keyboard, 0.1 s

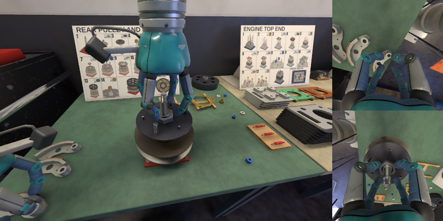R -6 134 185, 0 100 -1, 45 1 89, 43, tips 0 -28 123, 28 0 123, 0 28 123, -28 0 123. L -236 226 46, 1 100 -2, 98 -1 -21, 26, tips 0 19 123, 20 0 123, 0 -20 123, -19 0 123. Base. Head -9 38. Camera 271, 0 62 79, 100 0 0

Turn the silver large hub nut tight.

R> f1 q6
